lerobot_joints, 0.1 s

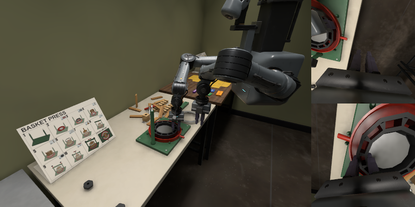R joints 95 2 -114 86 -66 7 -95, 456 27 52, 0 1 -100, 100 0 0, 27. L joints 116 32 -112 135 -69 10 -103, 330 130 173, 0 0 -100, -92 40 0, 18. Torso joints 347. Base. Camera 516 904 664, 7 -90 -44, -100 -7 -2
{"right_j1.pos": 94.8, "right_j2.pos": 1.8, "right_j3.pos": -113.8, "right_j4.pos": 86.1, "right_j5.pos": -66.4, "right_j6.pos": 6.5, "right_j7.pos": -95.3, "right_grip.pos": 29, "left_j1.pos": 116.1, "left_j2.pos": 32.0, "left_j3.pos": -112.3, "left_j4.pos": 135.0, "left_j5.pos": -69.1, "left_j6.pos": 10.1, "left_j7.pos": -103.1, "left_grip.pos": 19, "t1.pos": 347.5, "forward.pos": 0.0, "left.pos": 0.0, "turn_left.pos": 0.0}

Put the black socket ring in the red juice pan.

{"right_j1.pos": 94.6, "right_j2.pos": 1.8, "right_j3.pos": -114.0, "right_j4.pos": 85.9, "right_j5.pos": -66.1, "right_j6.pos": 6.4, "right_j7.pos": -95.4, "right_grip.pos": 42, "left_j1.pos": 116.2, "left_j2.pos": 32.1, "left_j3.pos": -112.3, "left_j4.pos": 135.0, "left_j5.pos": -69.1, "left_j6.pos": 10.2, "left_j7.pos": -103.0, "left_grip.pos": 19, "t1.pos": 347.2, "forward.pos": 0.1, "left.pos": 0.2, "turn_left.pos": 0.0}
